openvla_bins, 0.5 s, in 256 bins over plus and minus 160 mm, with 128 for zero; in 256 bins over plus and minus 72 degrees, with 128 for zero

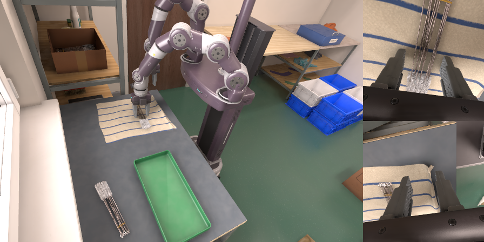R -183 -219 1210, -10 79 61, 88 -22 43, 38. L -217 -38 1116, -9 83 55, 90 -17 41, 56. Base. Camera 778, 15 -72 -67

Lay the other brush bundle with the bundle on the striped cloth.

128 128 128 128 128 128 103 132 115 83 127 130 130 43 128 128 128
